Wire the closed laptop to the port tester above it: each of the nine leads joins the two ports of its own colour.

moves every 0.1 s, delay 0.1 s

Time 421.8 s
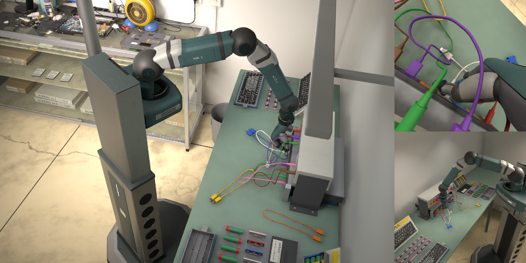C544 R602798537556580477426560531000t561541616i521549621m505540564e542668541

Rt502501499
Rt502501499
Rt502500499
R498496501
R495491503500499500500
R489487506500498500500
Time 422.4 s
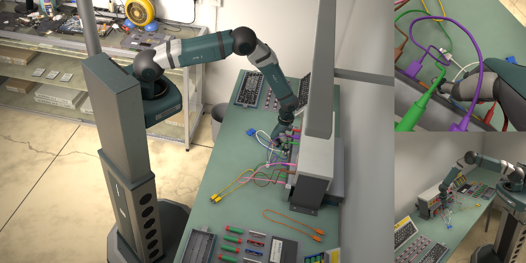C544 R601796538556580477426560530000t564542614i521549621m505540564e541666541

R482486509500498500500t498501501
R476489512500497500500t494502502
R471491514500497500500t493503502
R465491516500496500500t494503501
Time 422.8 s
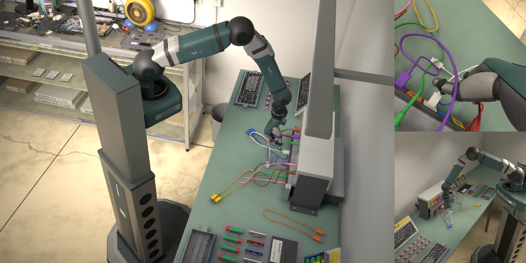C544 R591791543557580480425560527000t559543616i521549621m505540564e538657544

R461491517500498500500t496502501
R457490516500507498500t497501500
R456490513501517496500
R460490510502526494500
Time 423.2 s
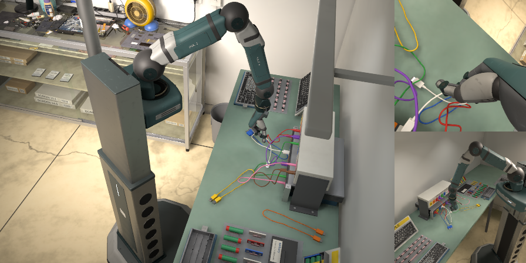C544 R571786549557577472433563538000t554545617i521549621m505540564e532646549

R465491507504531494500
R468491504505533494500
R471492503506533494500
R475495501507533494500
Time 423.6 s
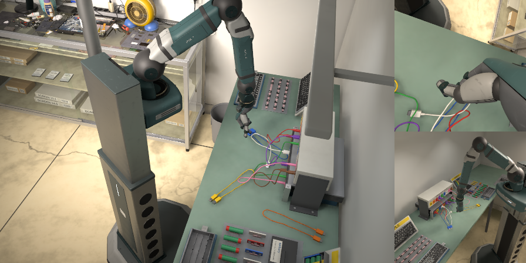C544 R559783550548575455461564566000t554545617i521549621m505540564e526639551

R480498500507533495500
R486500498508533495500
R491503495509533495500
R496506492509533495500
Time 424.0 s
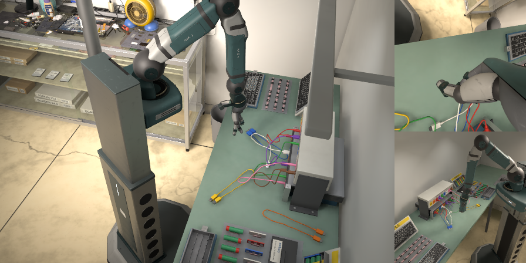C544 R552783548529578445503557582000t554545617i521549621m505540564e525638550

R499508490509532495500
R501508490510532495500
R502509489510532495500
R502509488511532495500
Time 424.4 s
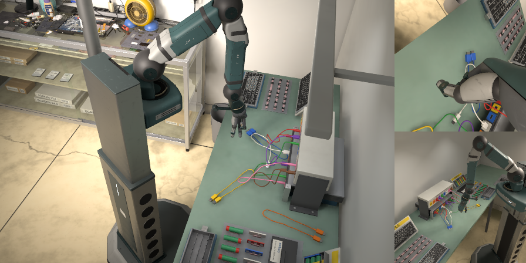C544 R551787543506586449551541576000t554545617i521549621m505540564e529641546

R501509488511532494500
R501509488512531494500
R501509487512531494500
R500509487513531494500
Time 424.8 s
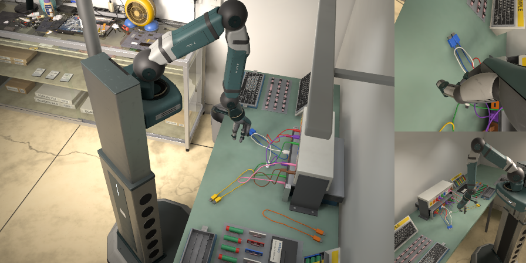C544 R551791539494593463580526554000t554545617i521549621m505540564e532645540

R500509487513531494500
R500509486513530493500
R500509486514530493500
R500509486514530492500
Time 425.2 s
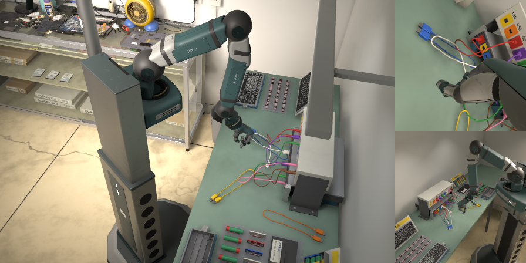C544 R551795535491599487598511516000t554545617i521549621m505540564e536652533

R500511485515530492500
R503515485515529492500
R508518485514526492500
R514519487508516495500
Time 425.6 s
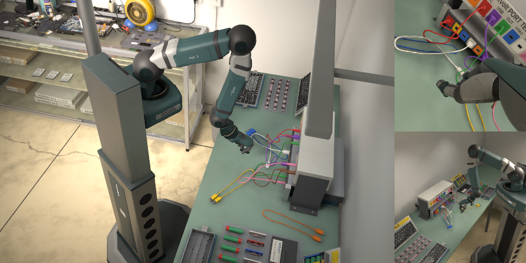C544 R554802529503599512596500472000t554545617i521549621m505540564e540662526

R517517491503506498500
R512510495
hold
hold
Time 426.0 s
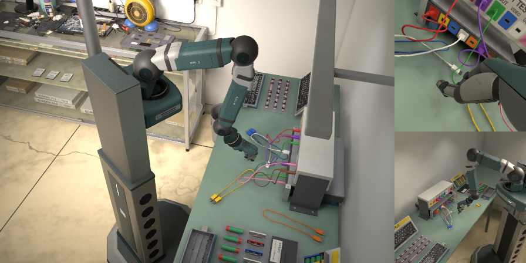C544 R558806527504599513595500470000t554545617i521549621m505540564e541667524

hold
Rt489482507i499521506m501503510
Rt470450509i495554504
Rt471453506i495546503
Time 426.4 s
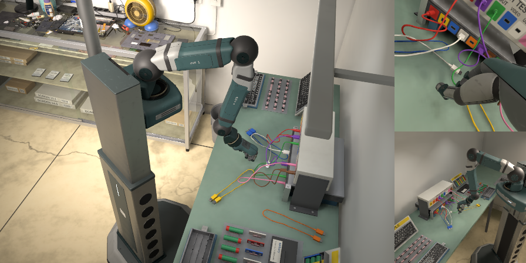C544 R558806527504599513595500470018t542525625i520574628m506542572e541667524

Rt479466499i495528497
Rt486482496i498511497
hold
hold
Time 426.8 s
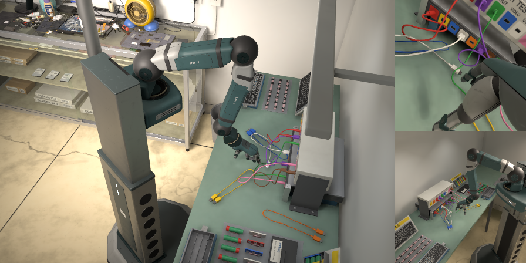C544 R558806527504599513595500470069t517489623i516603625m506543574e541667524

hold
Rt499500500
Rt499500500
Rt499511501i499495501
Rt500516500i500489501
Rt500514498i500486500
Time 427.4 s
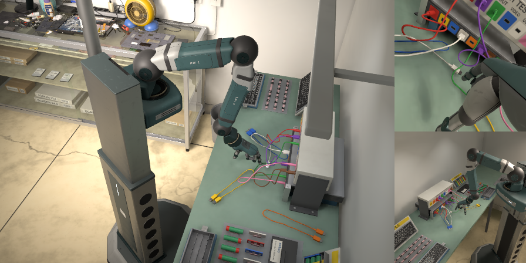C544 R558806527504599513595500470058t515498624i515599625m506543574e541667524

Rt500511493i500487494
Rt500512485i500487485
Rt501510486i501488484
Rt501511490i501490490
